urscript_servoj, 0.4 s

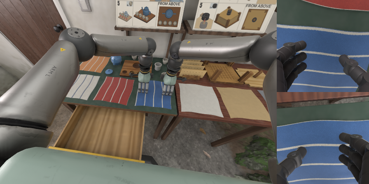R joints 106 16 -124 79 -63 20 -27, 608 -126 833, 0 0 -100, -100 -1 0, 59, tips 0 -40 145, 23 38 147, 0 38 147, -23 38 147. L joints 100 6 -113 70 -73 16 -25, 605 33 839, 0 0 -100, 100 1 0, 59, tips 0 39 145, 23 -38 147, 0 -38 147, -23 -38 147. Torso joints 657. Base. Camera 131 10 1377, 62 8 -78, 13 -99 0
servoj([1.8502, 0.2758, -2.1684, 1.3874, -1.1038, 0.3488, -0.4632]) # right
rq_move(135) # right
set_thumb([0.000, -0.040, 0.145]) # right
set_index([0.023, 0.038, 0.147]) # right
set_middle([0.000, 0.038, 0.147]) # right
set_ring([-0.023, 0.038, 0.147]) # right
servoj([1.7420, 0.1016, -1.9667, 1.2176, -1.2692, 0.2815, -0.4348]) # left
rq_move(135) # left
set_thumb([0.000, 0.039, 0.145]) # left
set_index([0.023, -0.038, 0.147]) # left
set_middle([0.000, -0.038, 0.147]) # left
set_ring([-0.023, -0.038, 0.147]) # left
set_torso([0.657])
set_base([0.000, 0.000, 0.0000])

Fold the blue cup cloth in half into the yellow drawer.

servoj([1.8073, 0.2694, -2.1788, 1.3668, -1.0769, 0.3215, -0.4681]) # right
rq_move(134) # right
servoj([1.7086, 0.0921, -1.9985, 1.2019, -1.2249, 0.2667, -0.4329]) # left
rq_move(133) # left
set_thumb([0.000, 0.040, 0.145]) # left
set_torso([0.656])
